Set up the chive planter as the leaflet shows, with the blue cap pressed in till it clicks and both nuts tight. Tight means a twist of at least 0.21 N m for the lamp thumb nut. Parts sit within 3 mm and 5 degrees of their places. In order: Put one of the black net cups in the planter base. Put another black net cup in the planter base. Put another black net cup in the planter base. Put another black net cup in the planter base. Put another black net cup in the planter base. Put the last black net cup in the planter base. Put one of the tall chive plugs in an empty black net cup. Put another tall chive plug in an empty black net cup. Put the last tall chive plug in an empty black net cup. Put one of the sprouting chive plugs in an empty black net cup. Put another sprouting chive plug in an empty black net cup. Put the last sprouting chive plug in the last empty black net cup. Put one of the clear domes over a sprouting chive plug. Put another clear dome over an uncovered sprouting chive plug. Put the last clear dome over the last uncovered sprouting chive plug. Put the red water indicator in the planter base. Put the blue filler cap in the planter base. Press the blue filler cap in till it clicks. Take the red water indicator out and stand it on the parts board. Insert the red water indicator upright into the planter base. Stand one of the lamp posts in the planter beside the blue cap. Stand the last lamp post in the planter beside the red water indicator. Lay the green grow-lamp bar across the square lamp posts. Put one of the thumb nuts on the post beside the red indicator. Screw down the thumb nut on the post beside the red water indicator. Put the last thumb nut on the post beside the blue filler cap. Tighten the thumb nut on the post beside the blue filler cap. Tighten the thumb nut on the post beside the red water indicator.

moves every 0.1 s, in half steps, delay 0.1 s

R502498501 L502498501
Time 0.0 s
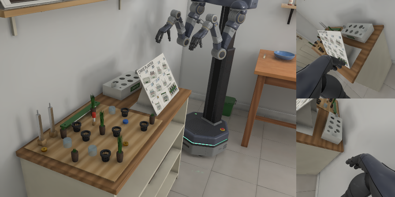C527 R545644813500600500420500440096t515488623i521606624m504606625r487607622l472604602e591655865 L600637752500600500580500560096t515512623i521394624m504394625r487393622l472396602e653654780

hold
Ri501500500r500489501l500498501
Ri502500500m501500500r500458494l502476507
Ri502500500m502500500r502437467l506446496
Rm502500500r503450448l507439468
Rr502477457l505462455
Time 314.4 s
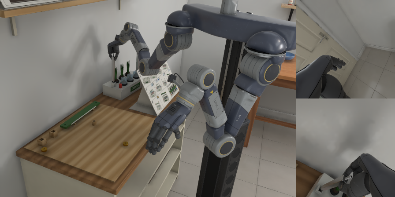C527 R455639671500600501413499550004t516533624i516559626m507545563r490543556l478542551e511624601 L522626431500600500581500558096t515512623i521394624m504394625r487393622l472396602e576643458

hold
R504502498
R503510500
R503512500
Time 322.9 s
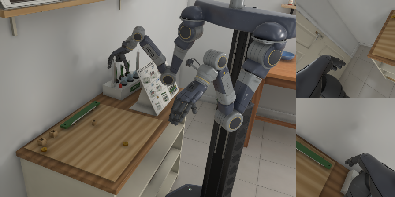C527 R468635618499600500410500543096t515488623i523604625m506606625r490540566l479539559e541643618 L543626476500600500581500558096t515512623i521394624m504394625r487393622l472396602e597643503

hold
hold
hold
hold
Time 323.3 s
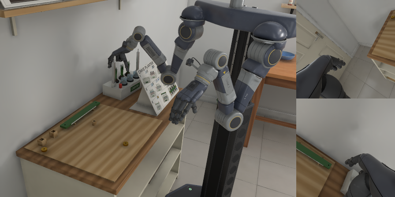C527 R468635618500600500410500543096t515488623i523604625m506606625r490540566l479539559e541643618 L543627475500600500581500558096t515512623i521394624m504394625r487393622l472396602e597643503

hold
hold
hold
hold
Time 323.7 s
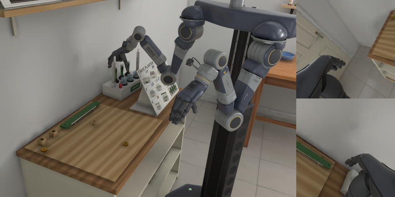C527 R468635618499600500410500543096t515488623i523604625m506606625r490540566l479539559e541643618 L543626476500600500581500558096t515512623i521394624m504394625r487393622l472396602e597643503

L503500500
hold
R500498500t500508502i501497501m500497500
R477500488t500517502i501488501m500489500
R447504474t500516501i500489500m500488500
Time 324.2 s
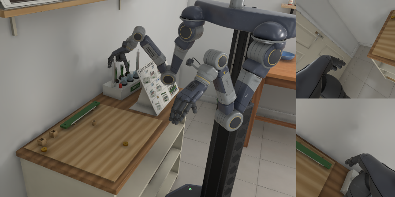C527 R467635618500600500410500543096t515492624i524602626m506604625r490540566l479539559e539643618 L543626476500600500581500558096t515512623i521394624m504394625r487393622l472396602e597643503

R426512467t500511500i500491499m500488500
R415518461t500510500i500492499m500488500
R413526460500498500500t500506500i500489500m500488500
R416536462t500506500i500495500m500495500e458480497
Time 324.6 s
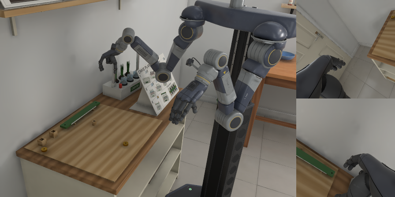C527 R449639610500600500409500542064t515509625i524587625m506588625r490540566l479539559e528638618 L543627476500600500581500558096t515512623i521394624m504394625r487393622l472396602e597643503

R422546464i500495500m500495500e466482496
R427552468t500507500i500497500
R432562468t500501500i500498500
R438570470500498503500t500507499i500496500m500495499r500500499
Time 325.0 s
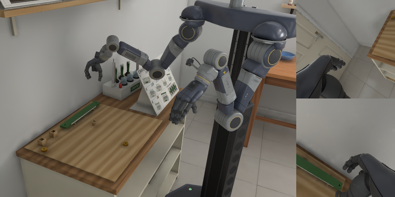C527 R432650602501600500409501542051t515515625i524581625m506581626r490540566l479539559e520634616 L543626476500600500581500558096t515512623i521394624m504394625r487393622l472396602e597643503

R447578474t500498500i500499500m500499500r500500501
R455584480
R466590483i500502500r500500501
R477592488i500501500
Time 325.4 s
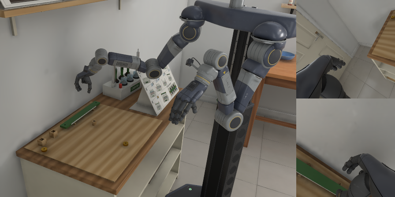C527 R420668597501600500409501541050t515515625i524579625m506580625r490540566l479539559e517632612 L543627476500600500581500558096t515512623i521394624m504394625r487393622l472396602e597643503

R487580494
R495564497499498502500e498500496
R501536498e499500502
R503510502
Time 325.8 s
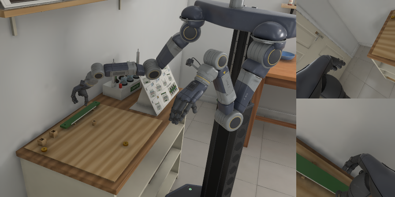C527 R416685596501600500408501540051t515514625i524580625m506580625r490540566l479539559e516632611 L543627476500600500581500558096t515512623i521394624m504394625r487393622l472396602e597643503

hold
hold
hold
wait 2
R503498502
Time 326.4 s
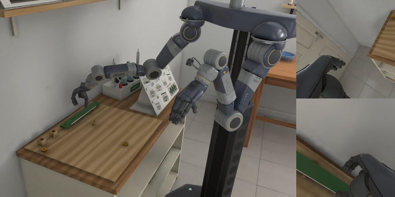C527 R416685596500600500408500540051t515514625i524580625m506580625r490540566l479539559e516633611 L543626476500600500581500558096t515512623i521394624m504394625r487393622l472396602e597643503

hold
hold
hold
R504518501
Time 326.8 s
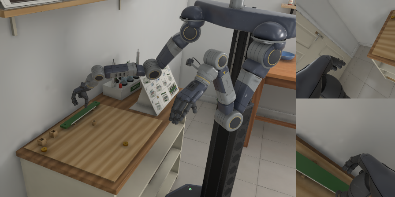C527 R416685596500600500408500540051t515514625i524580625m506580625r490540566l479539559e516633611 L543626476500600500581500558096t515512623i521394624m504394625r487393622l472396602e597643503

R505538503
R503548502
R502548501500500503500
R503544500
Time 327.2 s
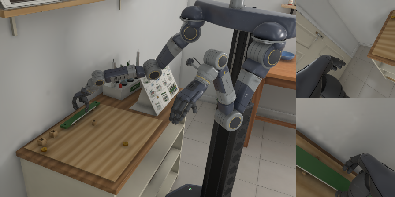C527 R416696597500600500409500540051t515514625i524580625m506580625r490540566l479539559e516633609 L543626476500600500581500558096t515512623i521394624m504394625r487393622l472396602e597643503

R506536499
R503518500
hold
hold
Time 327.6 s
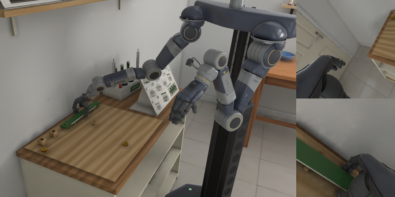C527 R416701597499600500408500540051t515514625i524580625m506580625r490540566l479539559e516633608 L543626476500600500581500558096t515512623i521394624m504394625r487393622l472396602e597643503

hold
R504498501t500505500i500495500m500495500
hold
Rt500505500i500495500m500495500
Rt500505500i500495500m500495500
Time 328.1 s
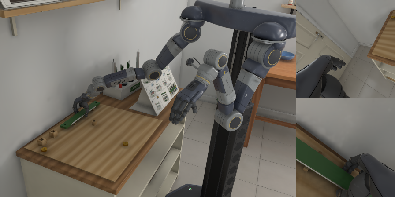C527 R417701597499600500408499540042t515518625i524575625m506575625r490540566l479539559e516633608 L543626476500600500581500558096t515512623i521394624m504394625r487393622l472396602e597643503

Rt500505500i500495500m500495500
Ri500495500m500495500
Rt500503499i500498499m500498499
Rt501511498i499496499m500495498r500500498l500501498
R503498500t501518495i499493498m500493497r500500497l501500497
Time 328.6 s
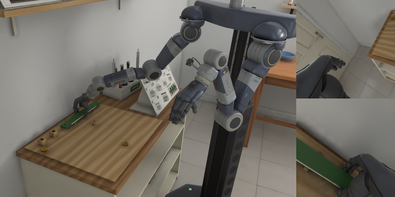C527 R417701597500600500409500540037t515520625i524572625m506572625r490540566l479539559e516633608 L543626476500600500581500558096t515512623i521394624m504394625r487393622l472396602e597643503

Rt501520495i499491498m500492497r500500497l501500497
R503488500m500491497r500500497l501500497
R503474500i499490498m500490497r500500497
R503450502r500500497l500500498
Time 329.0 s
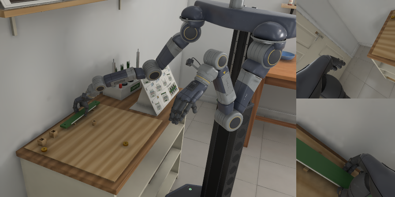C527 R417699597499600500408499540035t515522624i524572625m506572625r490540562l479539555e516633609 L543627476500600500581500558096t515512623i521394624m504394625r487393622l472396602e597643503

R508424506r500500497l500500498
R516408512500502500500
R525402520t502519496r500501497l500501498e513502524
R534404529501502498500e516504526
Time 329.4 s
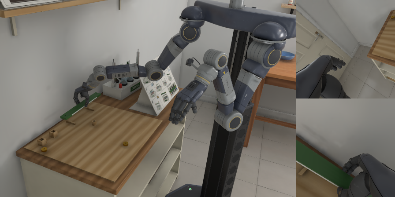C527 R419680599499600500409499541035t515522624i524571625m507572625r490540559l479540553e520635613 L543626476500600500581500558096t515512623i521394624m504394625r487393622l472396602e597643503

R540408536e518506523
R547414544498502499500i499491498r500501499l500501499
R552420547498502499500
R556426552501502498500
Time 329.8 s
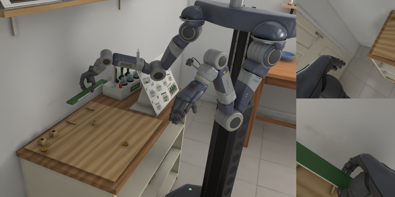C527 R429662609499600500410499543035t515522624i524571625m507571625r490541557l478541551e525637617 L543626476500600500581500558096t515512623i521394624m504394625r487393622l472396602e597643503

R560432557501502498500r499501499l500501499
R561438563
R560442567498502499500e523504523
R559446572500504500500e521500525
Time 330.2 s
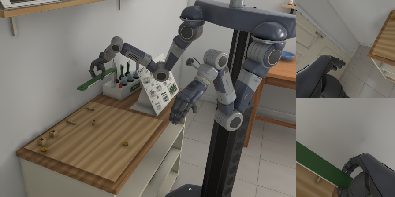C527 R442648622499600500410499544035t515522624i524571625m507571625r490542556l478542551e531639621 L543627476500600500581500558096t515512623i521394624m504394625r487393622l472396602e597643503

R560452575e518500523
R557456578500502497500
R555460581
R553464584500502500500
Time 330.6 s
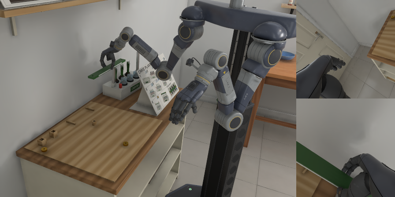C527 R454639640500600500411500546035t515522624i524571625m507571625r490542556l478542551e536639626 L543626476500600500581500558096t515512623i521394624m504394625r487393622l472396602e597643503

R549468589
R545470591500502500500
R541474593501502498500e510484537
R538480596501502498500e509482539
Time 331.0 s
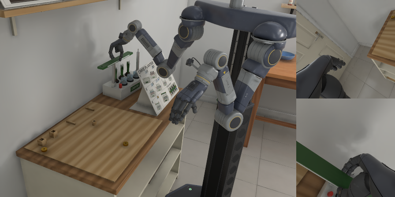C527 R463633660500600500412500547035t515522624i524571625m507571625r490542556l478542551e538637633 L543626476500600500581500558096t515512623i521394624m504394625r487393622l472396602e597643503

R534484598500504500500
R531486598e494484525
R530488600502502501500e483482517
R525494599502502501500e482480519
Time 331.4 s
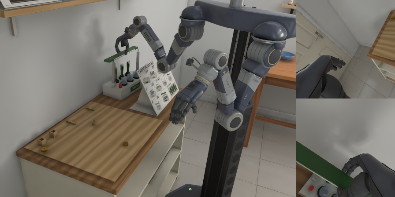C527 R470630682500600500413500548035t515522624i524571625m507571625r490542556l478542551e537633639 L543626476500600500581500558096t515512623i521394624m504394625r487393622l472396602e597643503

R524502598e482476522
R522514587500502500500e487482515
R516530563e494492505
R510530537503502500500e496502495
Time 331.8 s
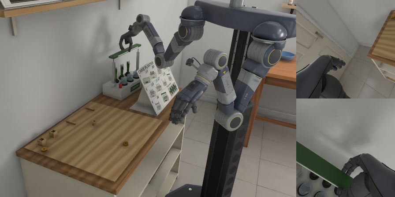C527 R474634701500600499413500549035t515522624i524571625m507571625r490542556l478542551e534629642 L543626476500600500581500558096t515512623i521394624m504394625r487393622l472396602e597643503

R505514513
hold
hold
R504498498
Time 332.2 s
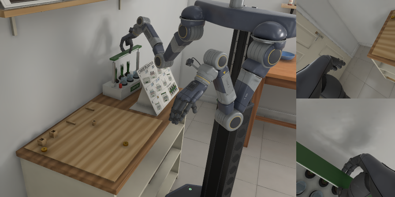C527 R474636703500600500413500550035t515522624i524571625m507571625r490542556l478542551e534629641 L543627476500600500581500558096t515512623i521394624m504394625r487393622l472396602e597643503

R504500501500502503500
R504500501501502506500
R504500498500500507500
R504500498500500507500
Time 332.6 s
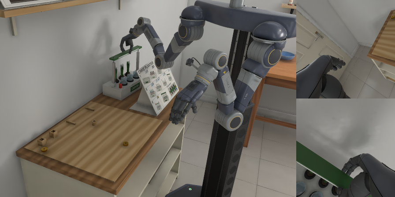C527 R474637703497600501414497550035t515522624i524571625m507571625r490542556l478542551e535630640 L543626476500600500581500558096t515512623i521394624m504394625r487393622l472396602e597643503

R506500499501500506500
R504502501499500504500
hold
R503502500497500500500
